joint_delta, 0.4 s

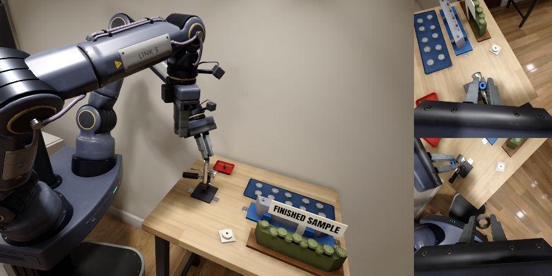R joints -7 34 52 69 -38 105 -158, 432 -34 344, 0 0 -100, 52 -85 0, 27. L joints -6 16 4 110 1 29 140, 499 110 189, 42 -40 -82, -69 -72 0, 15. Torso joints 488. Base. Camera 535 -544 606, -6 88 -48, 99 11 9

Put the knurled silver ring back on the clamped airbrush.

R500500500500500500500473 L500500500500500500500512 B500500500
